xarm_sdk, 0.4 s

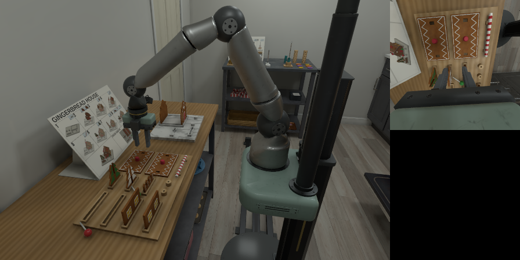R 518 107 154, 0 0 -100, -100 -1 0, 34. Base. Camera 141 827 620, 20 -86 -47, -98 -22 -2
arm.set_servo_cartesian([517.6, 107.0, 153.7, -179.8, 0.0, -89.4])
arm.set_gripper_position(263)
base.move(0.0, 0.0, 0.0)

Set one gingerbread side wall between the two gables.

arm.set_servo_cartesian([497.1, 218.0, 132.0, -179.8, 0.0, -89.9])
base.move(0.0, -0.1, 0.0)
